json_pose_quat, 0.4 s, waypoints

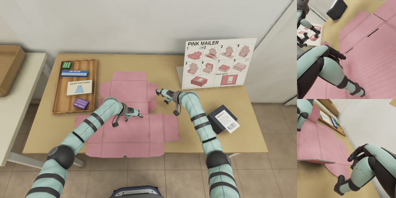R 637 -182 90, 22 23 -95, 67 67 32, 25, tips 13 13 91, 14 66 91, 5 36 62. L 548 -26 29, 0 -3 -100, -17 98 -3, 55, tips 13 7 104, 13 -85 105, 5 -36 62. Base. Camera 180 -47 897, 49 -7 -87, -7 -100 4
{"right": {"position": [0.637, -0.182, 0.090], "rotation": [0.059, 0.379, 0.912, 0.149], "gripper": 0.025, "thumb": [0.013, 0.013, 0.091], "index": [0.014, 0.066, 0.091], "middle": [0.005, 0.036, 0.062]}, "left": {"position": [0.548, -0.026, 0.029], "rotation": [0.001, 0.086, -0.996, 0.014], "gripper": 0.055, "thumb": [0.013, 0.007, 0.104], "index": [0.013, -0.085, 0.105], "middle": [0.005, -0.036, 0.062]}, "base": [0.000, 0.000, 0.000]}

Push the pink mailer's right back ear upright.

{"right": {"position": [0.638, -0.170, 0.092], "rotation": [0.061, 0.378, 0.913, 0.142], "index": [0.013, 0.065, 0.091], "middle": [0.005, 0.036, 0.063]}, "left": {"position": [0.549, -0.014, 0.028], "rotation": [-0.001, 0.086, -0.996, 0.022], "gripper": 0.056, "thumb": [0.012, 0.007, 0.104], "middle": [0.005, -0.037, 0.062]}, "base": [0.008, 0.052, -0.067]}
